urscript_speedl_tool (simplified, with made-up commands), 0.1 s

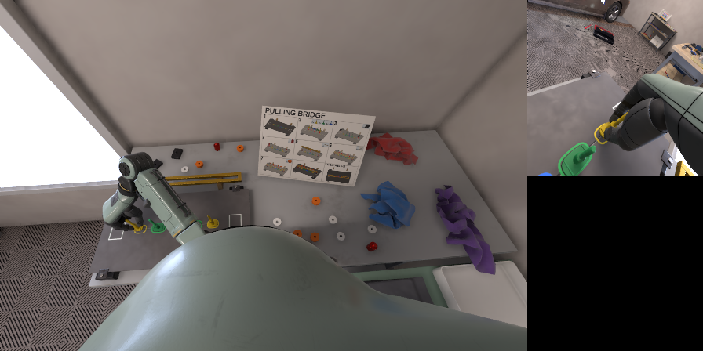R -453 738 264, 4 100 -8, -88 -1 -48, 1, tips 21 43 149, 21 71 150, 8 54 76, -13 52 67. Base. Head -10 58. Camera 821, 0 84 54, 100 0 0

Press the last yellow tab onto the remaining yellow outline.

speedl(in_tool([-0.005, -0.001, 0.047, 0.00, 0.00, 0.00]), a=5)
rq_move(255)
set_thumb([0.000, 0.000, 0.000])
set_index([0.000, 0.000, 0.000])
set_middle([0.000, 0.000, 0.000])
set_ring([0.000, 0.000, 0.000])
set_base([0.000, 0.000, 0.00])
set_head([0.00, 0.00])
